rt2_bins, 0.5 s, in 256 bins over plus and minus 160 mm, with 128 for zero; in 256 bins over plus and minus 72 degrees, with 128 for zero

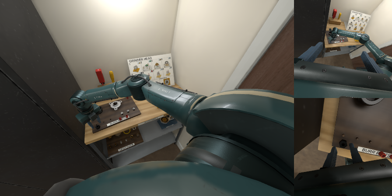R 555 -18 57, 0 0 -100, 28 -96 0, 36. L 295 182 587, 54 -59 -60, -60 -77 21, 110. Base. Head -38 42. Camera 95 -52 573, 58 -46 -67, -62 -78 0

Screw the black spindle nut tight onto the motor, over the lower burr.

0 128 128 105 127 129 127 171 128 128 128 128 128 128 0 128 128 128 128 128
